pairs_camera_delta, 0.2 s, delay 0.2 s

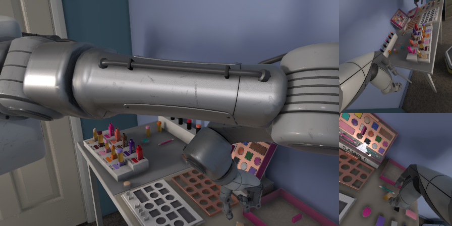R 171 243 755, 2 92 39, 91 -18 37, 20, tips 14 25 134, 16 76 135, 7 47 80, -11 44 71. L -397 -71 1344, 2 92 39, -98 -5 19, 14, tips 15 -29 135, 17 -73 135, 7 -47 80, -11 -43 71. Camera 614, -3 -92 -39

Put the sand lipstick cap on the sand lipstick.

R: position x=+7 y=+17 z=+2 rotation rx=-0.3 ry=+1.3 rz=+0.0 grip=-1 thumb thumb_x=+0 thumb_y=+1 thumb_z=+0 index index_x=+0 index_y=-1 index_z=+0 middle middle_x=+0 middle_y=-1 middle_z=+0 ring ring_x=+0 ring_y=+0 ring_z=+0 | L: position x=+0 y=+0 z=+1 thumb thumb_x=+0 thumb_y=+0 thumb_z=+0 index index_x=-1 index_y=+0 index_z=-1 middle middle_x=+0 middle_y=+0 middle_z=+0 ring ring_x=+0 ring_y=+0 ring_z=+0
